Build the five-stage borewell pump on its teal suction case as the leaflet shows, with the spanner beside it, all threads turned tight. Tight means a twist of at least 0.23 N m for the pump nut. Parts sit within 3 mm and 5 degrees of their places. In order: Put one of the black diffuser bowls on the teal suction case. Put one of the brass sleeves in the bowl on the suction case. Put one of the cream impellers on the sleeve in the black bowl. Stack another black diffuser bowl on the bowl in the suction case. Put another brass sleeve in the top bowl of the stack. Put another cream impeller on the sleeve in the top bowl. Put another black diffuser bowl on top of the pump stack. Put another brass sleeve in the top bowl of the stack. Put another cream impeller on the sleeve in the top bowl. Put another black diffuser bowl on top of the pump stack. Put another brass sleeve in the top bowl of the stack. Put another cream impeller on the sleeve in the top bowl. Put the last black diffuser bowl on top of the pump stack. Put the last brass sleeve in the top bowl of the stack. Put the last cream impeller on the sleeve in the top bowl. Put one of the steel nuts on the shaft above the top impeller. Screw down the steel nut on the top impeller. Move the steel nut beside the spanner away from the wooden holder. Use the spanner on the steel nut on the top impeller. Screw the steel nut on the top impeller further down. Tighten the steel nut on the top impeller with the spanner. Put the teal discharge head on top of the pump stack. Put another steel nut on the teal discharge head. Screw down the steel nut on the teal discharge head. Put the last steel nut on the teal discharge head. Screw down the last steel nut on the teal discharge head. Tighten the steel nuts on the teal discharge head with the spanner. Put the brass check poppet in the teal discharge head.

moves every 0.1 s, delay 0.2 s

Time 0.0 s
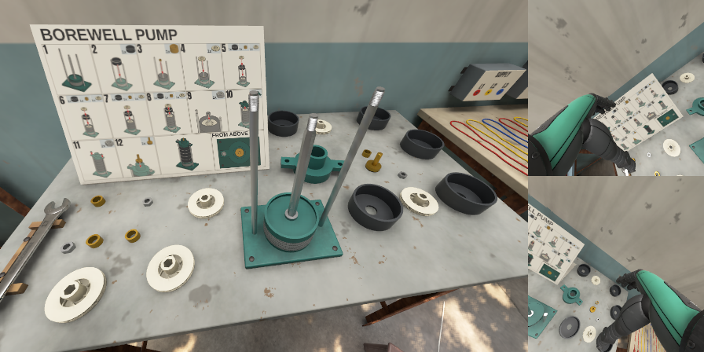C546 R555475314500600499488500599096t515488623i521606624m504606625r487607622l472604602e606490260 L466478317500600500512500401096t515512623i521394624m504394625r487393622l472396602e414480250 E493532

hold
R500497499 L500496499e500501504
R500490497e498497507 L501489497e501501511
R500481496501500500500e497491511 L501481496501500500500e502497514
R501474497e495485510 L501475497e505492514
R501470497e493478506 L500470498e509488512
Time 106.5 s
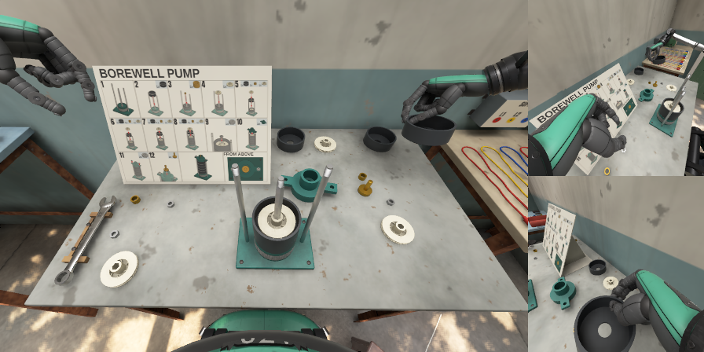C551 R589572351452583471449500586000t517545621i522556624m506554623r490542557l478541551e617553265 L430540318544584469442500418016t515475624i516431626m506457574r490460566l478460559e374532240 E500545

R470450495
R468451494499499502500
R466452492
R464454490499499502500t506539470i497475486m498477484r500501500
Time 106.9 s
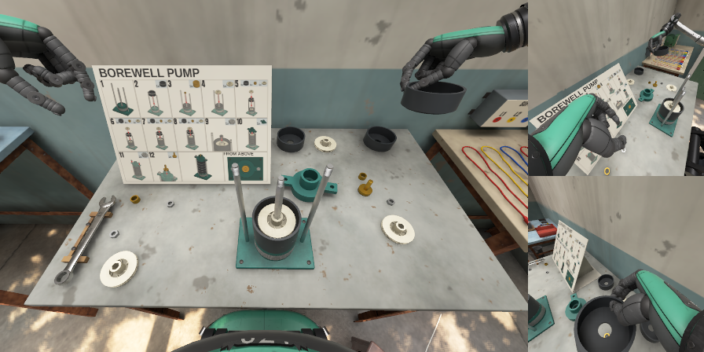C551 R575549349450581470448500585000t517545621i522556624m506554623r490542556l478542551e616547269 L430540318544584469442500418016t515475624i516431626m506457574r490460566l478460559e374532240 E500545

R462457488499499502500
R461460485499498502500
R458463483499498501500
R456467480499497501500e492489511
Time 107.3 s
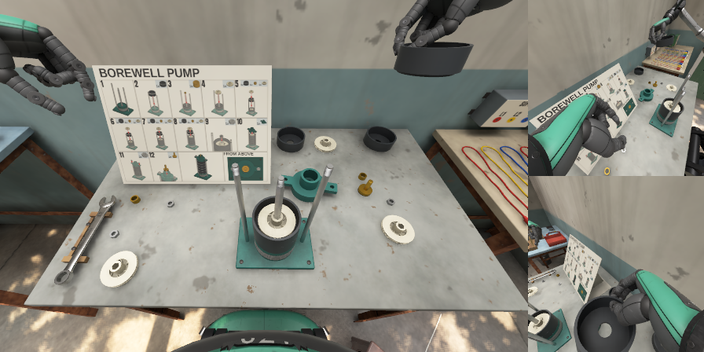C551 R561533345449580468447500585000t516545621i522556624m506554623r490543556l478542551e614544273 L430540318544584469442500418016t515475624i516431626m506457574r490460566l478460559e374532240 E500545

R454473477499496502500
R452479474499496502500
R451486471499496502500
R451492469499496502500
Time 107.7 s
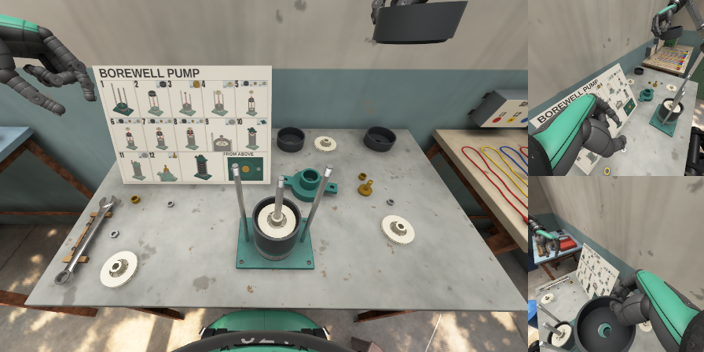C551 R541520335449578464443500582000t516545621i522556624m506554623r490543556l478542551e609540279 L430540318544584469442500418016t515475624i516431626m506457574r490460566l478460559e374532240 E500545

R452499468499496502500
R453506468499495501500t505539471
R456515468500495499500
R459525469502495497500
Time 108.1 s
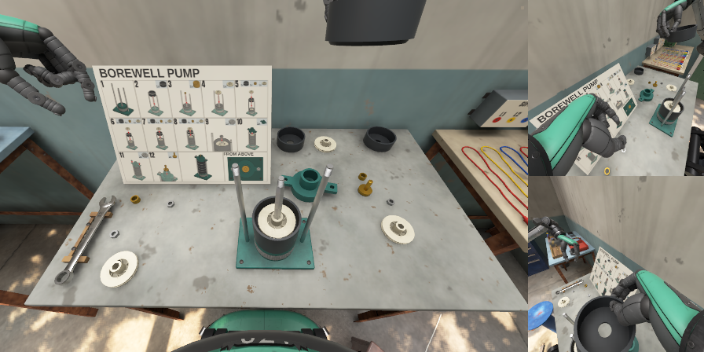C551 R523518324450577461439500579000t516545621i522556624m506554623r490543556l478542551e606541281 L430540318544584469442500418016t515475624i516431626m506457574r490460566l478460559e374532240 E500545

R466536472504495496500e499511498
R473542474504495496500
R479543477503496497500
R482539479503496497500
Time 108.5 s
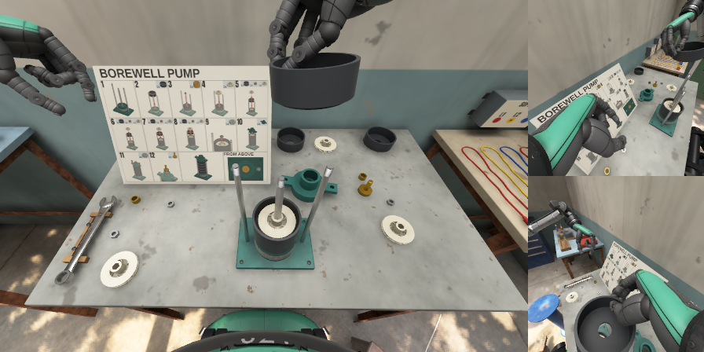C551 R508530312456581461433500574000t516545621i522556624m506554623r490543556l478542551e604545283 L430540318544584469442500418016t515475624i516431626m506457574r490460566l478460559e375533240 E500545

R487529483
R493518487501498498500
R497509491
R499504494
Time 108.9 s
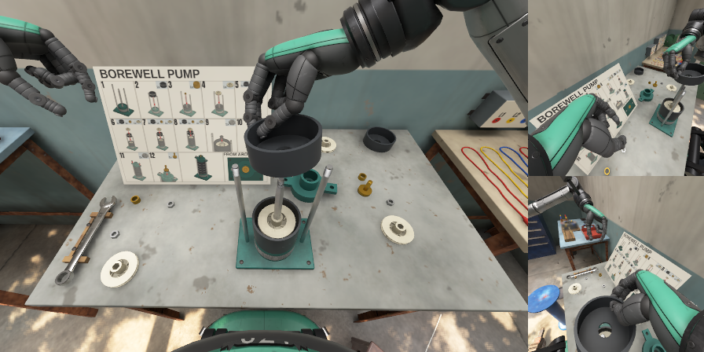C551 R501545303461584461430500571000t516545621i522556624m506554623r490543556l478542551e605551280 L430540318544584469442500418016t515475624i516431626m506457574r490460566l478460559e374532240 E500545

R500502497t505538472
R501500498
hold
hold
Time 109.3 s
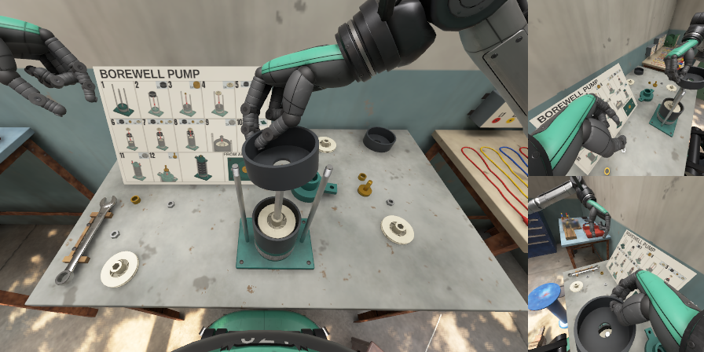C551 R501547301462584461429500571000t516545621i522556624m506554623r490543556l478542551e605552280 L430540318544584469442500418016t515475624i516431626m506457574r490460566l478460559e374532240 E500545

hold
R501503500504499503500
R501508499508497507500
R502516499510496508500
R502524499509497507500
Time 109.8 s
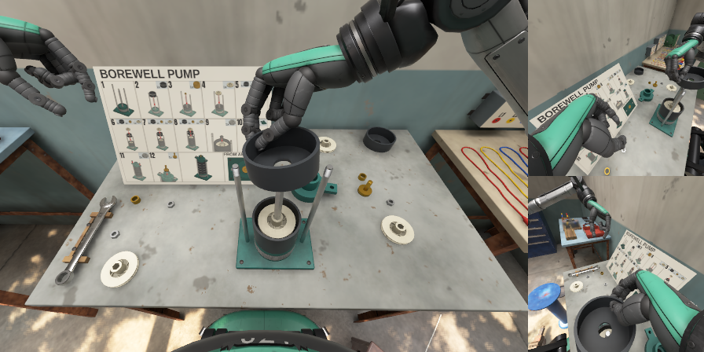C551 R501547301461584463429498570000t516545621i522556624m506554623r490543556l478542551e606552279 L430540318544584469442500418016t515475624i516431626m506457574r490460566l478460559e375532240 E500545

R502535500505498505500
R501543500
R500546500t504538473i496474485
R500545500
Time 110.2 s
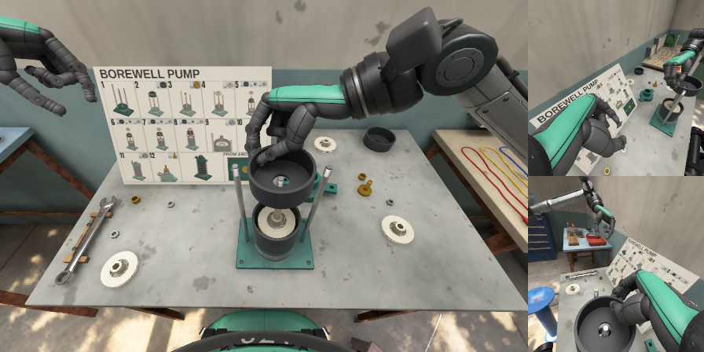C551 R501557301454584471427483566000t516545621i522556624m506554623r490543556l478542551e611559270 L430540318544584469442500418016t515475624i516431626m506457574r490460566l478460559e374532240 E500545

R500535500
R500524499i495475486
R500514499
R500508500
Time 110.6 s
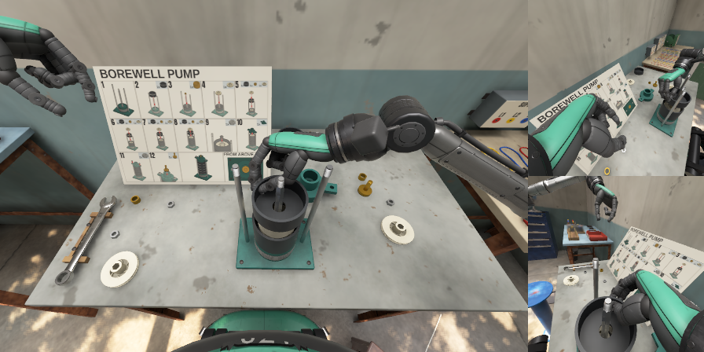C551 R501574301454583470427483566000t516545621i523555623m506554623r490543556l478542551e613565263 L430540318544584469442500418016t515475624i516431626m506457574r490460566l478460559e374532240 E500545

hold
R500501500
hold
hold
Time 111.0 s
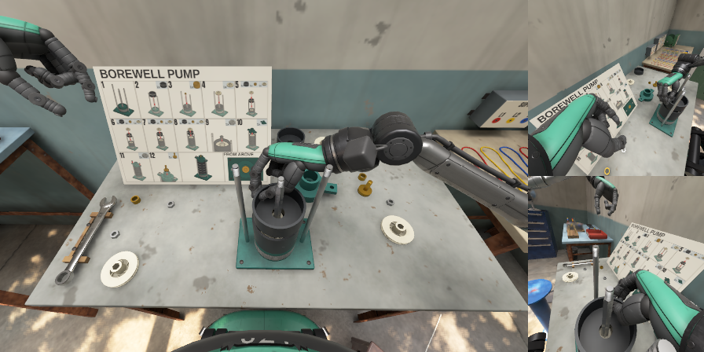C551 R501579301454584470427483566000t516545621i523555623m506554623r490543556l478542551e613566261 L430540318544584469442500418016t515475624i516431626m506457574r490460566l478460559e374532240 E500545

hold
R500500499
R500502498
R499503499
R499503500
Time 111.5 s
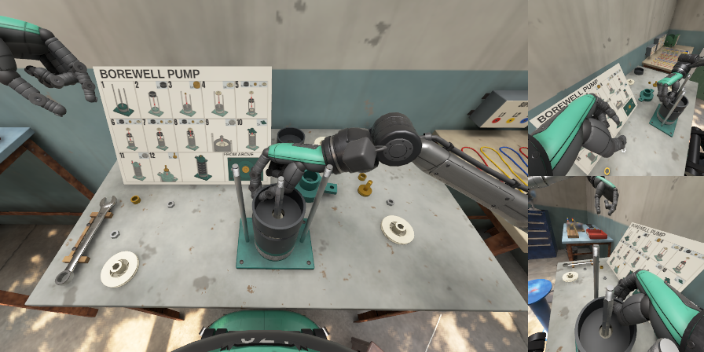C551 R501579301454584470427483566000t516545621i523555623m506554623r490543556l478542551e613566261 L430540318544584469442500418016t515475624i516431626m506457574r490460566l478460559e374532240 E500545

R499502500501500500500
R500502500501500501500
R501502500501500501500
R501504500
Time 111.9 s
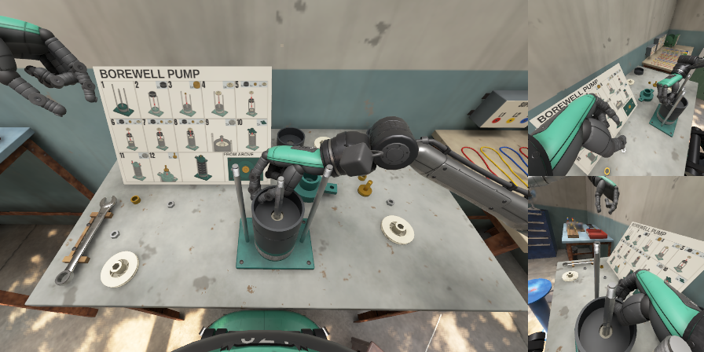C551 R501580301453584471427482566000t516545621i523555623m506554623r490543556l478542551e613566260 L430540318544584469442500418016t515475624i516431626m506457574r490460566l478460559e374532240 E500545

R500504499
R500499500
R500499500
hold
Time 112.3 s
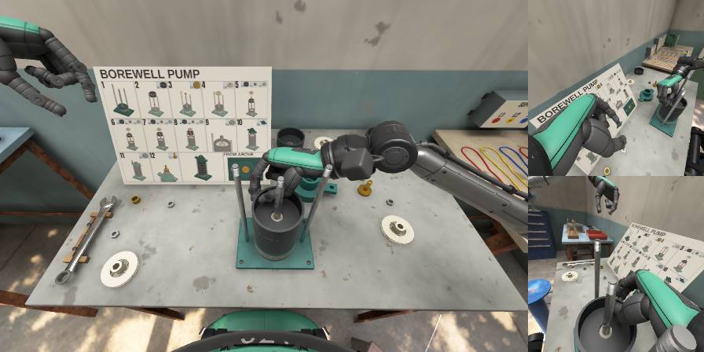C551 R501581301453583472427481566000t516545621i523555623m506554623r490543556l478542551e614567260 L430540319544584469442500418016t515475624i516431626m506457574r490460566l478460559e374532240 E500545

hold
Rt503538474i495475485
hold
Rt502533479i496478488m499480487
R500500500t500515493i498490496m500491495
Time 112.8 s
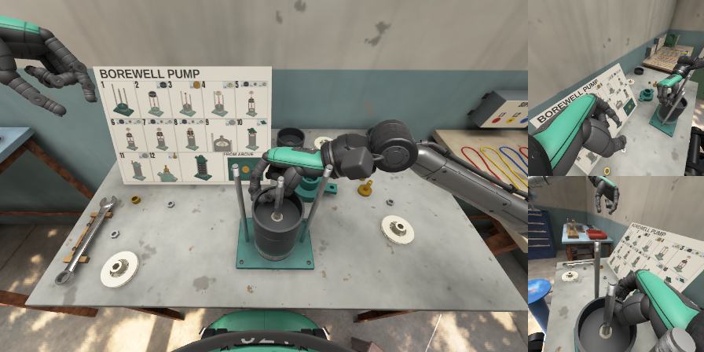C551 R501581301453583471427481566000t516545621i523555623m506554623r490543556l478542551e613567260 L430540318544584469442500418016t515475624i516431626m506457574r490460566l478460559e374532240 E500545

Rt501500500i501500500m500501500
Rt500499500i501501500
Rt500499500i500502500m499501500
Rt499499500i500502500m500501500
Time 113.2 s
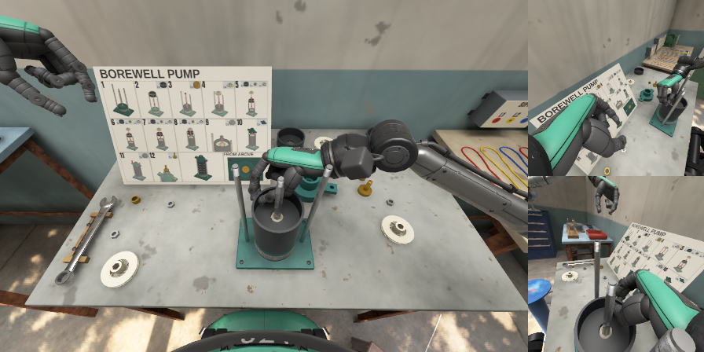C551 R501581301453583471427481566000t517543622i524557624m506556624r490543556l478542551e614567260 L430540318544584469442500418016t515475624i516431626m506457574r490460566l478460559e374532240 E500545

Rt499498500i500503500m500503500
Rt499497499
Rt500498499i500500499
Rt500495501i500500501m500502500r500498503l500498503
Rt500494503m500502501r500497504l500499503
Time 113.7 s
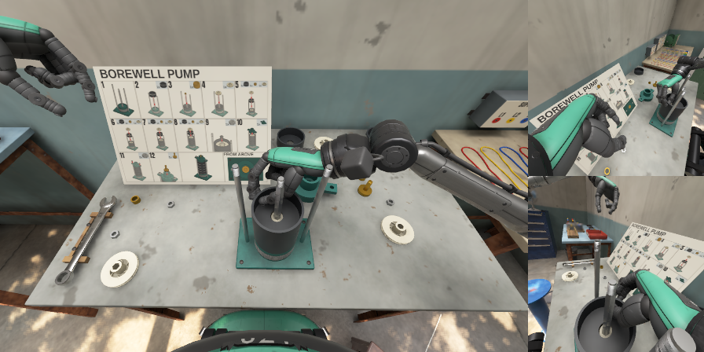C551 R501581301453583471427481566004t516540621i524560624m506558624r490543556l478542551e614567260 L430540318544584469442500418016t515475624i516431626m506457574r490460566l478460559e374532240 E500545

Rt499494503i500501501m500503501r500498506l501498506
Rt499496501i500501500l501500504
Rt500498501l500500503
R500492500i500501501r500500502l500500502
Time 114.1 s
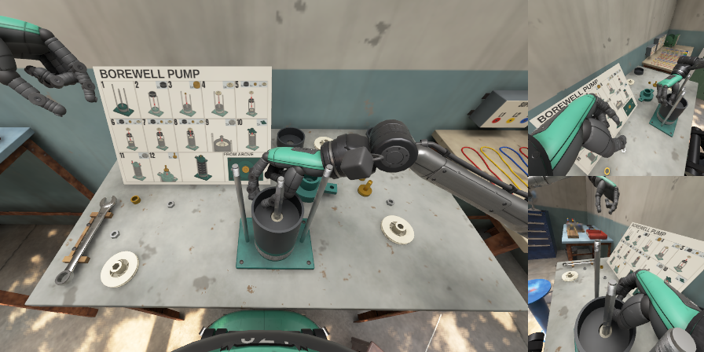C551 R501581301453583471427481566013t515533624i524561625m506561625r490540562l478540556e613567260 L430540318544584469442500418016t515475624i516431626m506457574r490460566l478460559e374532240 E500545

R500483500t500499501r500500502
R500473503t500499500r500500502
R500467508r500500502l501499501
R500461514
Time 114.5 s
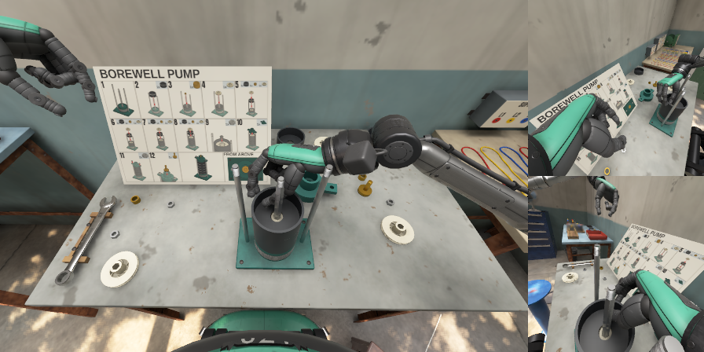C551 R501578301453583471427481566015t515532625i524562626m506562625r490540564l478540558e613566261 L430540318544584469442500418016t515475624i516431626m506457574r490460566l478460559e374532240 E500545

R500458519
R500463518
R500472513
R500485507
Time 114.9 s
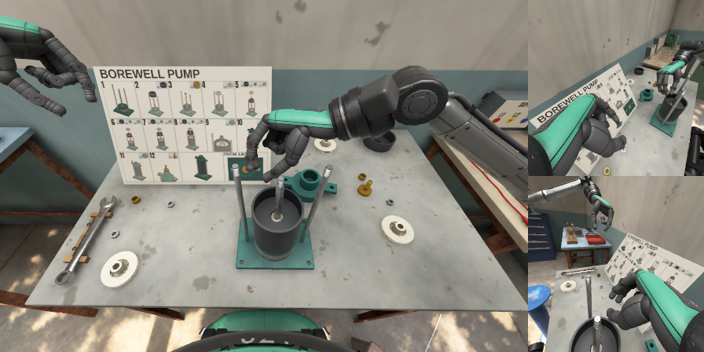C551 R501563306453584471427481566016t515531624i524562626m506562625r490540566l479539559e610562269 L430540318544584469442500418016t515475624i516431626m506457574r490460566l478460559e374532240 E500545

hold
R501499500
hold
hold
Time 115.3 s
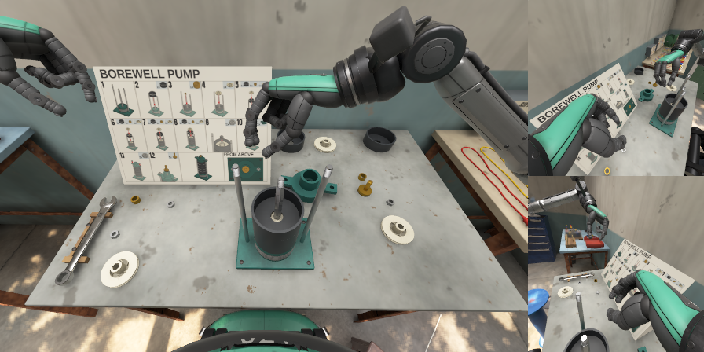C551 R501555310453583471427481566016t515531624i524562626m506562625r490540566l479539559e607560273 L430540318544584469442500418016t515475624i516431626m506457574r490460566l478460559e374532240 E500545

Rt500497501i500505501m500498499
Rt500486502i499518502m499488489
Rt500471502i496532501m499482472
Rt500464498i492535497m501485459
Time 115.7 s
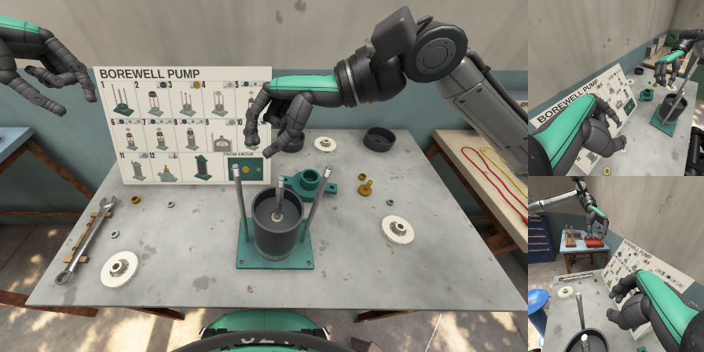C551 R501555310453583471427481566019t515529625i524565627m506560624r490540566l479539559e608560273 L430540318544584469442500418016t515475624i516431626m506457574r490460566l478460559e374532240 E500545

Rt500471496i494524495m501494467
Ri496512496
Rm500499494
Ri499501500m500501496
